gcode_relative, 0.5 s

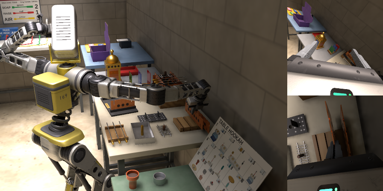R 448 -535 922, 28 35 -89, 79 -61 1, 3. L 253 277 1300, 97 -5 -23, 2 -96 29, 110. Base. Camera -924 -1250 1705, 72 56 -41, 61 -79 -1

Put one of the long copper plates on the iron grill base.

T1 G91 G1 X-2.7 Y73.9 Z43.4 A-0.2 B0.2 C0.7 S0.0
